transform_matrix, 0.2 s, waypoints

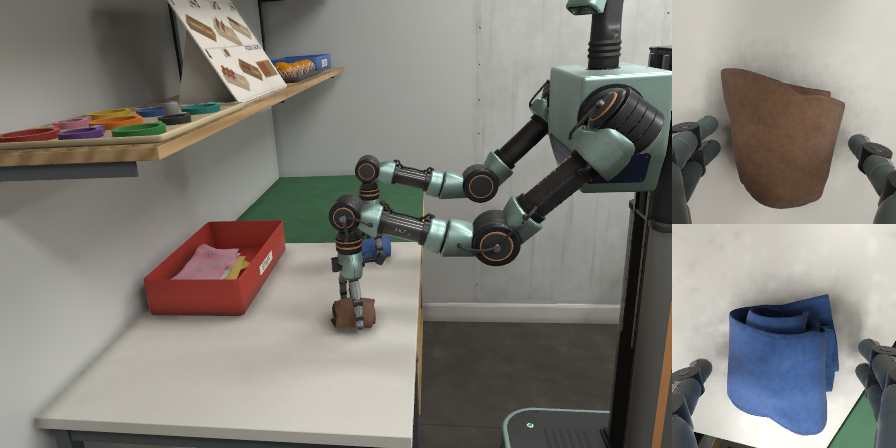R 608 -204 31, -1 0 -100, 39 -92 0, 126, tips 0 -72 145, 12 71 147, -12 71 147. L 608 204 32, 0 0 -100, -33 95 0, 112, tips 0 65 146, 12 -64 146, -12 -64 147. Base. Camera 416 1320 630, 18 -93 -32, -98 -17 -7
right matrix: 0.920 0.393 -0.005 0.608 0.393 -0.920 0.003 -0.204 -0.004 -0.005 -1.000 0.031; gripper: 0.126; thumb: 0.000 -0.072 0.145; index: 0.012 0.071 0.147; middle: -0.012 0.071 0.147
left matrix: -0.945 -0.327 -0.001 0.608 -0.327 0.945 0.002 0.204 0.000 0.002 -1.000 0.032; gripper: 0.112; thumb: 0.000 0.065 0.146; index: 0.012 -0.064 0.146; middle: -0.012 -0.064 0.147
base: 0.000 0.000 0.000

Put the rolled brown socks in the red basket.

right matrix: 0.918 0.395 0.013 0.609 0.395 -0.918 0.008 -0.204 0.015 -0.002 -1.000 0.025; thumb: 0.000 -0.072 0.146
left matrix: -0.945 -0.327 0.013 0.609 -0.327 0.945 0.004 0.204 -0.014 -0.001 -1.000 0.026; thumb: 0.000 0.066 0.145; middle: -0.012 -0.065 0.146
